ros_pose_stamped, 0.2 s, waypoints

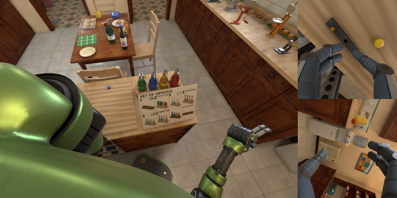R 513 -437 249, 64 -73 -24, 42 7 91, 80, tips 0 -49 145, 12 47 146, -12 48 146. L 101 664 123, -11 1 -99, 99 -11 -11, 18, tips 0 18 146, 12 -17 147, -12 -17 147. Base. Camera 93 33 885, 47 24 -85, 45 -89 0
right_pose: {position: {x: 0.5127, y: -0.4372, z: 0.2491}, orientation: {x: 0.673, y: 0.408, z: 0.107, w: 0.608}}
right_gripper: {position: 0.0800}
right_thumb: {thumb_x: 0.0000, thumb_y: -0.0494, thumb_z: 0.1453}
right_index: {index_x: 0.0115, index_y: 0.0474, index_z: 0.1461}
right_middle: {middle_x: -0.0115, middle_y: 0.0480, middle_z: 0.1465}
left_pose: {position: {x: 0.1013, y: 0.6638, z: 0.1226}, orientation: {x: -0.744, y: -0.666, z: 0.037, w: 0.039}}
left_gripper: {position: 0.0183}
left_thumb: {thumb_x: 0.0000, thumb_y: 0.0184, thumb_z: 0.1456}
left_index: {index_x: 0.0115, index_y: -0.0174, index_z: 0.1467}
left_middle: {middle_x: -0.0115, middle_y: -0.0167, middle_z: 0.1465}
base: {forward: 0.0000, left: 0.0000, turn_left: 0.000}

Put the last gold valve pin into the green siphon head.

right_pose: {position: {x: 0.5126, y: -0.4371, z: 0.2492}, orientation: {x: 0.673, y: 0.407, z: 0.108, w: 0.607}}
right_gripper: {position: 0.0804}
right_thumb: {thumb_x: 0.0000, thumb_y: -0.0500, thumb_z: 0.1453}
right_index: {index_x: 0.0115, index_y: 0.0478, index_z: 0.1461}
right_middle: {middle_x: -0.0115, middle_y: 0.0487, middle_z: 0.1463}
left_pose: {position: {x: 0.0567, y: 0.6916, z: 0.0944}, orientation: {x: -0.740, y: -0.670, z: 0.037, w: 0.042}}
left_gripper: {position: 0.0185}
left_thumb: {thumb_x: 0.0000, thumb_y: 0.0185, thumb_z: 0.1459}
left_index: {index_x: 0.0115, index_y: -0.0175, index_z: 0.1466}
left_middle: {middle_x: -0.0115, middle_y: -0.0170, middle_z: 0.1466}
base: {forward: 0.0000, left: -0.0001, turn_left: 0.000}
